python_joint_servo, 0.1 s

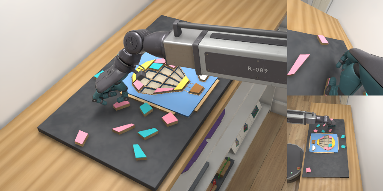R joints 5 83 70 26 -57 -49, 671 23 57, -2 -1 -100, 82 57 -3, 13, tips 18 25 104, 17 71 105, 6 36 84, -9 30 75, -18 31 67. Torso joints 680. Base. Camera 194 697 830, 35 -65 -68, -91 -40 -8
arm.servo_j([0.092, 1.444, 0.070, 0.461, -0.998, -0.861])
arm.gripper.move(0.013)
arm.move_thumb(0.018, 0.025, 0.104)
arm.move_index(0.017, 0.071, 0.105)
arm.move_middle(0.006, 0.036, 0.084)
arm.move_ring(-0.009, 0.030, 0.075)
arm.move_little(-0.018, 0.031, 0.067)
torso.move(0.680)
base.move(0.000, 0.000, 0.000)

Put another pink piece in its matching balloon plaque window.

arm.servo_j([-0.053, 1.438, 0.069, 0.276, -0.853, -0.482])
arm.move_index(0.017, 0.070, 0.105)
arm.move_middle(0.006, 0.036, 0.086)
arm.move_ring(-0.009, 0.031, 0.078)
arm.move_little(-0.017, 0.032, 0.068)
